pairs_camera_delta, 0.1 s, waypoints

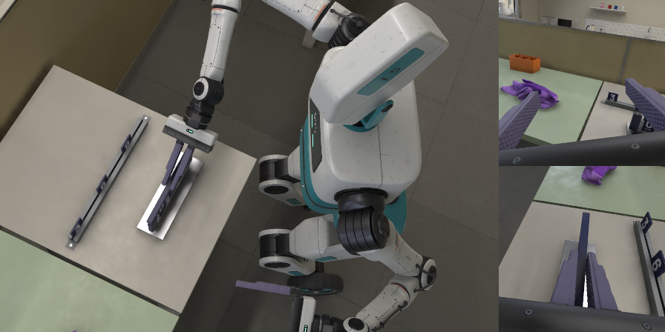R -205 43 1540, -40 88 24, -90 -43 6, 13. L -29 329 1307, -99 -16 3, 16 -98 9, 128. Base. Camera 1585, 10 -35 -93

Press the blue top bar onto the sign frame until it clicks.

R: position x=-1 y=+1 z=+5 rotation rx=-0.1 ry=+0.3 rz=+0.4 grip=-13 | L: position x=+1 y=+1 z=+0 rotation rx=+0.1 ry=-0.1 rz=-0.2 | base forward=+0 left=+0 turn_left=+0.0
